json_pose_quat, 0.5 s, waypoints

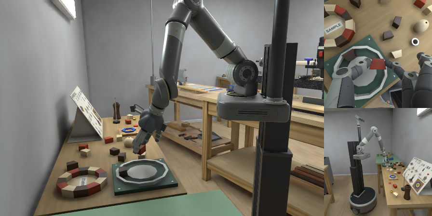R 473 286 983, 44 -13 -89, -19 -98 6, 35, tips 0 -30 176, 30 109 168, 0 28 178, -30 110 168. Base. Camera 156 1220 1366, 22 -95 -22, -97 -22 -2
{"arm": {"position": [0.473, 0.286, 0.983], "rotation": [0.050, 0.968, -0.084, 0.231], "gripper": 0.035, "thumb": [0.000, -0.030, 0.176], "index": [0.030, 0.109, 0.168], "middle": [0.000, 0.028, 0.178], "ring": [-0.030, 0.110, 0.168]}, "base": [0.000, 0.000, 0.000]}

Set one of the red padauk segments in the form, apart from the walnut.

{"arm": {"position": [0.406, 0.381, 0.972], "rotation": [0.091, 0.939, -0.250, 0.218], "gripper": 0.020, "thumb": [0.000, -0.026, 0.175], "index": [0.030, 0.110, 0.168], "middle": [0.000, 0.022, 0.177]}}
